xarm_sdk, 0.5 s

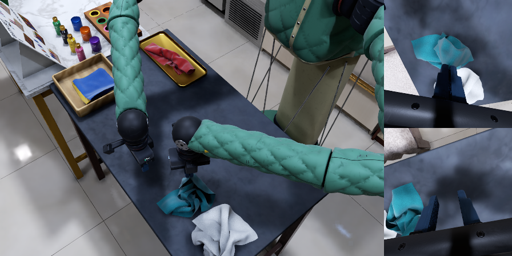R 834 139 116, -1 -1 -100, 4 -100 1, 33. L 734 267 159, 1 0 -100, -94 35 -1, 1. Base. Camera 992 712 1104, -30 -50 -81, -86 51 0
right.set_servo_cartesian([834.1, 138.9, 115.6, 179.7, 0.3, 2.5])
right.set_gripper_position(256)
left.set_servo_cartesian([733.9, 267.5, 158.7, -179.6, 0.1, -110.6])
left.set_gripper_position(10)
base.move(0.0, 0.0, 0.0)

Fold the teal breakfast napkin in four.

right.set_servo_cartesian([835.5, 194.6, 95.6, 179.9, 0.1, 8.8])
left.set_servo_cartesian([700.4, 289.9, 179.3, -179.8, 0.0, -100.3])
left.set_gripper_position(0)
